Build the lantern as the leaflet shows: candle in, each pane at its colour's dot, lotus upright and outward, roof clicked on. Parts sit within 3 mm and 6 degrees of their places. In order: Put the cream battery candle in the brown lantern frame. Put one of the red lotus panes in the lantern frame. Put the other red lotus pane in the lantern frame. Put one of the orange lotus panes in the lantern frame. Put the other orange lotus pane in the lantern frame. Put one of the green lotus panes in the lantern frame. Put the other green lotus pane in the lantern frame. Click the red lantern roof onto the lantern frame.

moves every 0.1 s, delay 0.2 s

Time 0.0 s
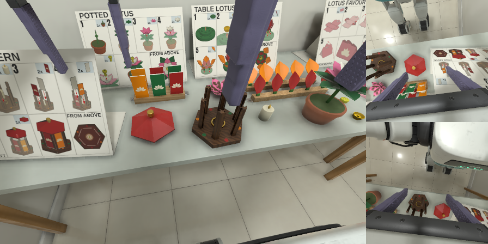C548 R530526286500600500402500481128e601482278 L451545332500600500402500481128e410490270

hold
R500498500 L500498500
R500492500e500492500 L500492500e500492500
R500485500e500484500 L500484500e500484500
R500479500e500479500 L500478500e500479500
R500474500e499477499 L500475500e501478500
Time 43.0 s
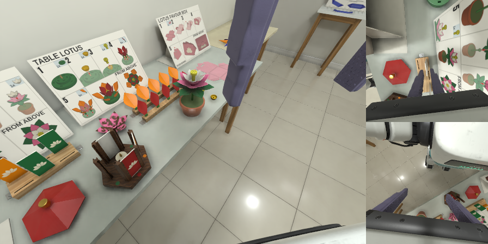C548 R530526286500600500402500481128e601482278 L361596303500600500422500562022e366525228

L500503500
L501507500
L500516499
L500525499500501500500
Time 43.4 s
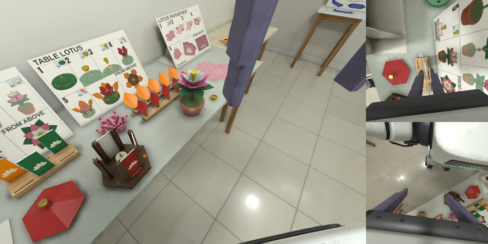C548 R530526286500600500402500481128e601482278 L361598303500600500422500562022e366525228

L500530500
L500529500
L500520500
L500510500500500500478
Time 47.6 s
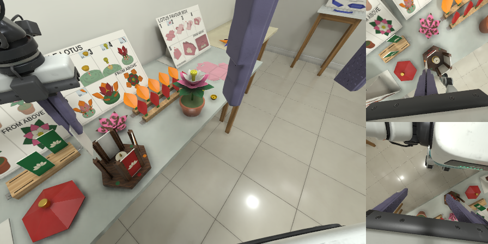C548 R530526286500600500402500481128e601482278 L434577311500600500591500542002e382510257

L500512500
L500516500
L500521500e499505501
L500528500e499507502
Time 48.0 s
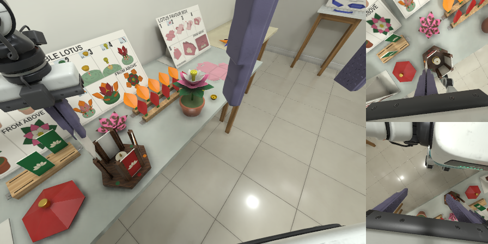C548 R530526286500600500402500481128e601482278 L434583311500600500590500543002e381512258

L500534500
L500537500
L500536500
L500532500
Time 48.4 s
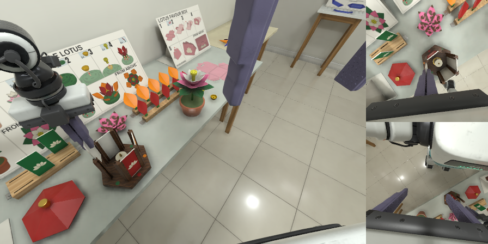C548 R530526286500600500402500481128e601482278 L434596311500600500591500542002e381517259

L500526500
L500517500
L500509500
hold
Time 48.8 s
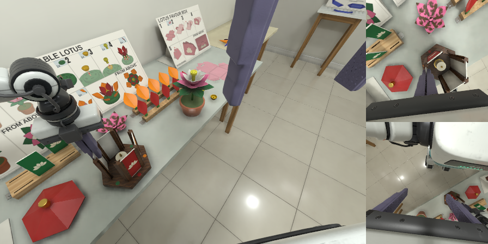C548 R530526286500600500402500481128e601482278 L434608311500600500590500543002e381522261

hold
hold
L500500500500500500520
hold
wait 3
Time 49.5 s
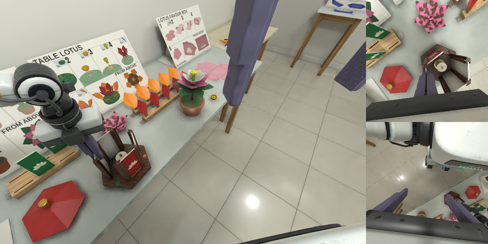C548 R530526286500600500402500481128e601482278 L434609311500600500590500543005e381523261

hold
L500496500
L500489500
L500480500
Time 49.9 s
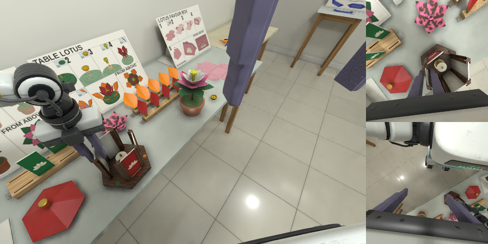C548 R530526286500600500402500481128e601482278 L434608311500600500590500543022e381522261

L500471500e500485495
L494472500500504500500
L484484500500510500500
L468495499500519500500
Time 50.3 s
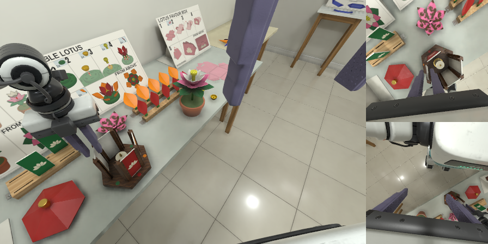C548 R530526286500600500402500481128e601482278 L433597311500600500592500540022e380517259

L450499499499530500500
L438501499499537500500
L434501498500540500500
L434500498500540500500e486508469
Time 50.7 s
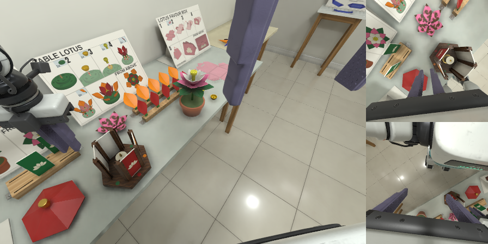C548 R530526286500600500402500481128e601482278 L410596310501600500600499493022e373521247

L436500498500540501500e491505477
L447500499500533501500
L465500499500522501500
L481500500500512501500
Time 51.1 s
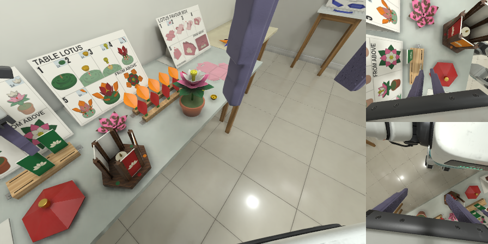C548 R530526286500600500402500481128e601482278 L387596309501600500585499447022e368525236

L493500500500505501500
hold
hold
hold
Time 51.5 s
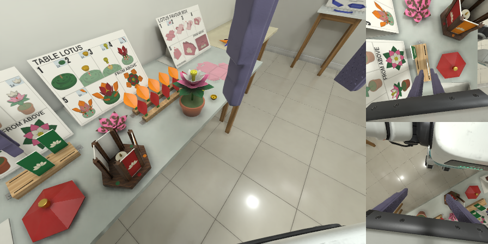C548 R530526286500600500402500481128e601482278 L382596308500600500578500438022e368525235

L501502501
L501507501
L501517500
L500525500
L500529500501501500500
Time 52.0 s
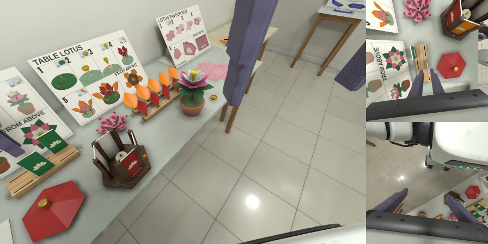C548 R530526286500600500402500481128e601482278 L382600309500600500578500438022e368526235

L500528500
L500520500
L500510501500500500478
L500504500
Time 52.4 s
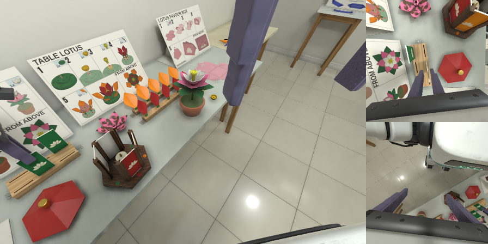C548 R530526286500600500402500481128e601482278 L382610309500600500578500437022e368530236

hold
hold
L500499500
L500494500
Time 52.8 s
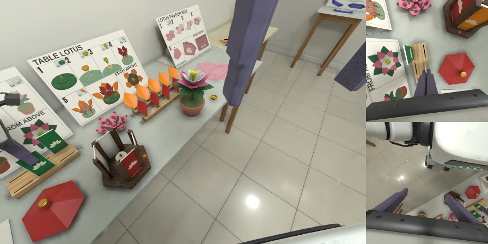C548 R530526286500600500402500481128e601482278 L382612309500600500578500437002e368530236

L501486500
L501469500e500488496
L500452500
L500441500
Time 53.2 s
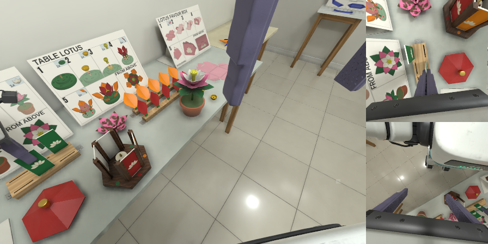C548 R530526286500600500402500481128e601482278 L382608309500600500578500437002e368527235

L500439500
L503450499499501500500
L508465499499503500500
L524482498500510500500
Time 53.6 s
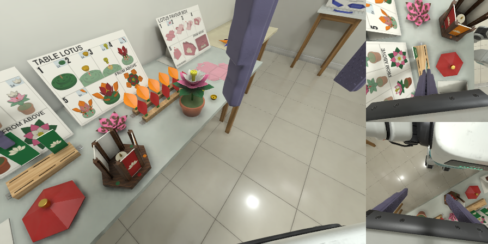C548 R530526286500600500402500481128e601482278 L383580309500600501577500437002e368521235

L541494496500518500500e504492507
L555499494500524500500e506491512
L564500493500528500500e508491517
L568501492500530500500e511491523
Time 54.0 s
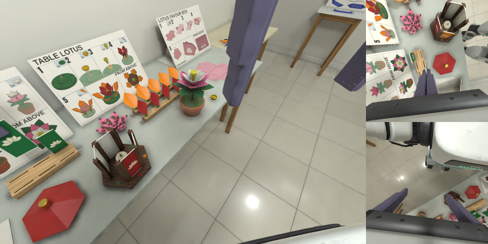C548 R530526286500600500402500481128e601482278 L395575308499600501564501423002e370518238

L568500492499530499500e515489528
L567500493499529499500
L565501494500528499500
L554501494500523498500
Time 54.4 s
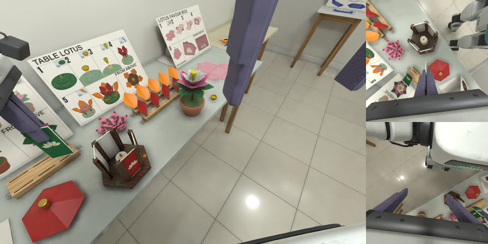C548 R530526286500600500402500481128e601482278 L425575304499600500523501403002e377513250

L539500496499517498500
L521500498500509499500
L508500500500503499500
hold
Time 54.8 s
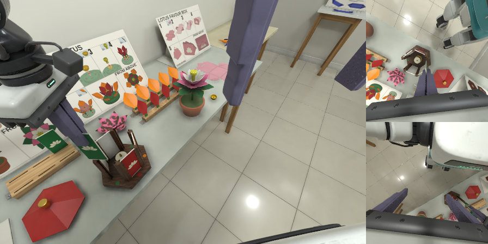C548 R530526286500600500402500481128e601482278 L445575302499600500492500400002e384510260

hold
hold
L500501500
L500502499
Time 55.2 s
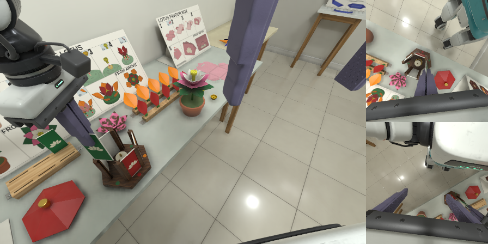C548 R530526286500600500402500481128e601482278 L446575302500600500491500400002e384511260

L500505499
L500508499
L500510500e501500501
L500512500
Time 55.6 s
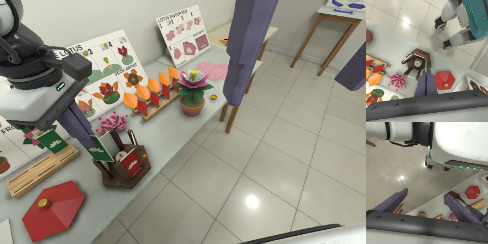C548 R530526286500600500402500481128e601482278 L446577302500600500491500400002e384511260

L501516500
L500521500
L500528500
L500534500
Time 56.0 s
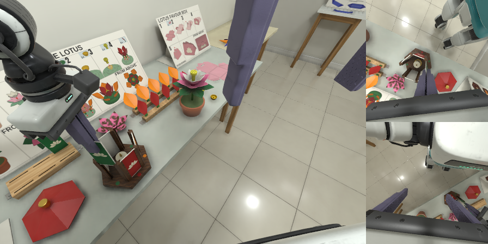C548 R530526286500600500402500481128e601482278 L447585302500600500491500400002e383514261

L500537500
L500537500
L500532500e502511505
L500525500
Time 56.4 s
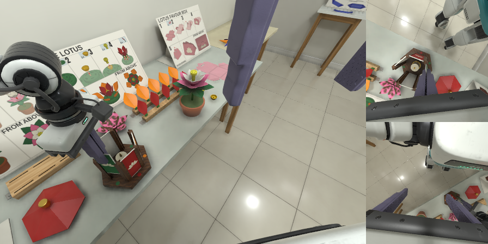C548 R530526286500600500402500481128e601482278 L446601302500600500491500400002e383521263

L500516500
L500509500
hold
hold
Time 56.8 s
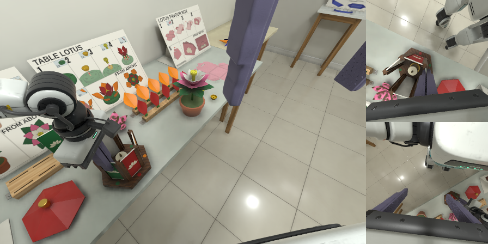C548 R530526286500600500402500481128e601482278 L447609302500600500491500400002e383524265

L500500500500500500520
hold
hold
hold
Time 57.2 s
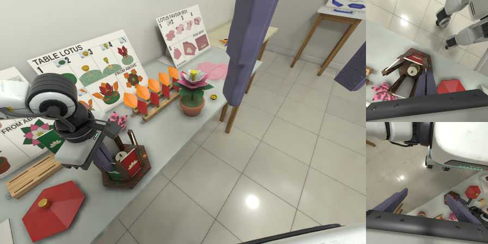C548 R530526286500600500402500481128e601482278 L447609302500600500491500400012e384524265

L500499501
L500493501
L500485500
L500475499
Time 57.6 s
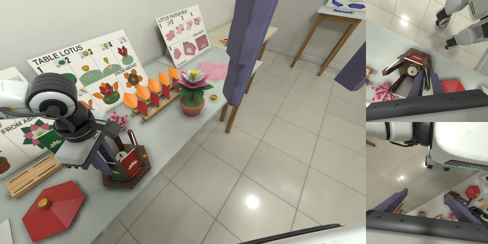C548 R530526286500600500402500481128e601482278 L447607302500600500491500400022e384523265

L498470500500499500500
L490478505500496500500
L479490510499491500500
L463498517499483500500
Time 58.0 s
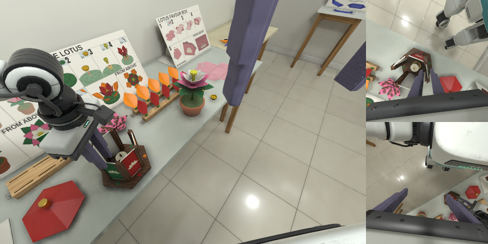C548 R530526286500600500402500481128e601482278 L445597303500600501494501400022e382519262

L449500523500477501500e486502481
L441500526500474501500e487502481
L438500528500473500500e490504485
L438500528500473501500
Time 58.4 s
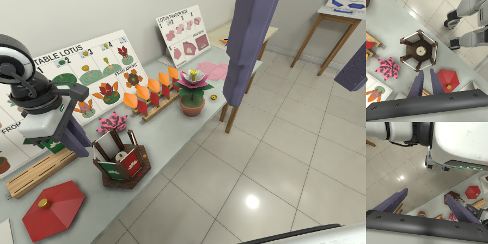C548 R530526286500600500402500481128e601482278 L424596312500600500526500403022e377521254

L438500528501473501500
L439500527501473501500
L443500526500474501500
L457500521500480501500
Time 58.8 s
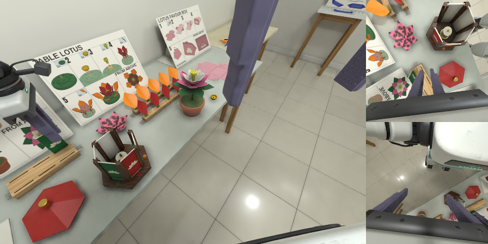C548 R530526286500600500402500481128e601482278 L397596324501600500563499422022e375523252

L472500514501488502500
L486500507501494502500
hold
hold
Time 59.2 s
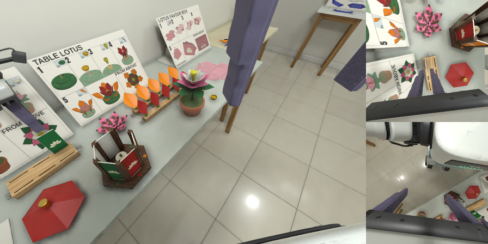C548 R530526286500600500402500481128e601482278 L383596330500600499578500437022e377524255

hold
hold
L499503500
L499507501
L500517501
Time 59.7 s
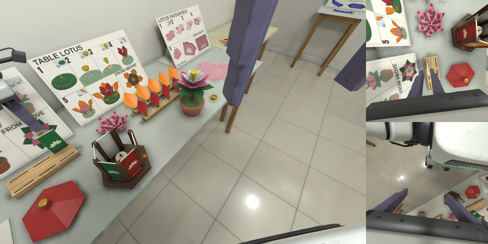C548 R530526286500600500402500481128e601482278 L383596330499600500578500437022e377524255

L500526500501500499500
L500530500e499509500
L500528500e501507504
L500519500
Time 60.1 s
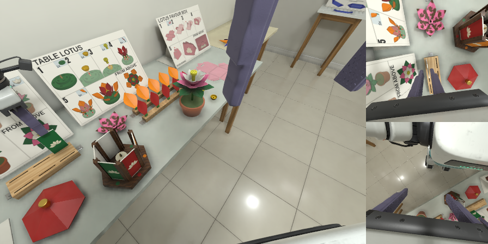C548 R530526286500600500402500481128e601482278 L383605330500600500578500437022e377528256

L500511500500500500478
hold
hold
hold
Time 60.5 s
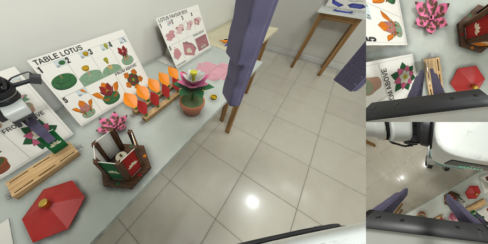C548 R530526286500600500402500481128e601482278 L383612330500600500578500437022e377529257

hold
hold
hold
L500495500
L500487500
